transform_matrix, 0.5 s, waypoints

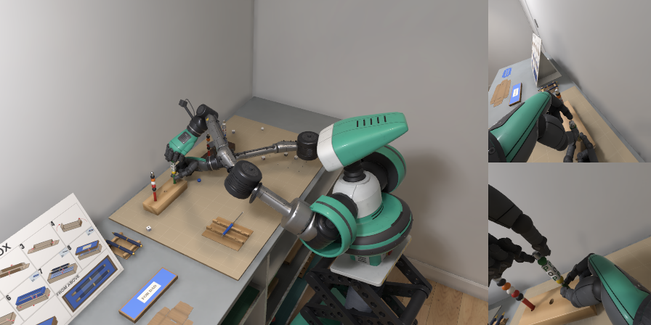R 719 260 74, 17 91 -37, 98 -18 1, 0, tips 18 37 125, 19 56 125, 6 45 63, -10 43 56, -22 42 51. L 717 265 171, 40 0 -92, 1 -100 0, 9, tips 15 -30 124, 15 -65 125, 6 -43 73, -10 -40 66, -21 -39 59. Base. Camera -311 1120 1092, 51 -63 -58, -78 -63 1
right matrix: 0.060 0.983 0.174 0.719 0.365 -0.184 0.913 0.260 0.929 0.009 -0.369 0.074; gripper: 0.000; thumb: 0.018 0.037 0.125; index: 0.019 0.056 0.125; middle: 0.006 0.045 0.063; ring: -0.010 0.043 0.056; little: -0.022 0.042 0.051
left matrix: 0.916 0.007 0.401 0.717 0.007 -1.000 0.002 0.265 0.401 0.001 -0.916 0.171; gripper: 0.009; thumb: 0.015 -0.030 0.124; index: 0.015 -0.065 0.125; middle: 0.006 -0.043 0.073; ring: -0.010 -0.040 0.066; little: -0.021 -0.039 0.059
base: 0.000 0.000 0.000

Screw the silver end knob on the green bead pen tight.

right matrix: 0.070 0.983 0.172 0.720 0.371 -0.186 0.910 0.260 0.926 0.001 -0.378 0.074; thumb: 0.020 0.054 0.118; index: 0.020 0.038 0.118; ring: -0.010 0.042 0.056; little: -0.021 0.042 0.051
left matrix: 0.916 -0.011 0.400 0.717 -0.010 -1.000 -0.005 0.265 0.400 0.000 -0.916 0.171; gripper: 0.000; thumb: 0.015 -0.035 0.124; index: 0.016 -0.058 0.125; middle: 0.006 -0.044 0.073; little: -0.021 -0.039 0.060
base: 0.000 0.000 -0.001
